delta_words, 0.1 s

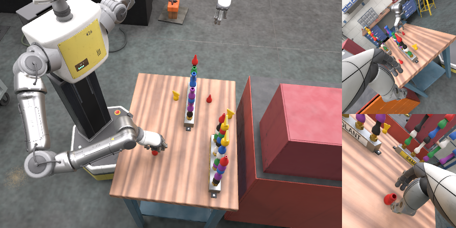R -79 1131 563, 0 100 0, 100 0 -3, 42, tips 14 21 134, 25 80 136, 7 79 135, -11 43 71. L 255 899 1206, 0 100 0, 29 0 96, 42, tips 14 -21 134, 26 -80 135, 6 -80 135, -11 -43 71. Base. Camera 1196, 0 83 55, 100 0 0

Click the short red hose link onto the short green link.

R down 22 near 1 close 1t500500500i500500500m500500500r500500500 L right 0 tipaway 0 close 1t500501500r500500500 B500500500
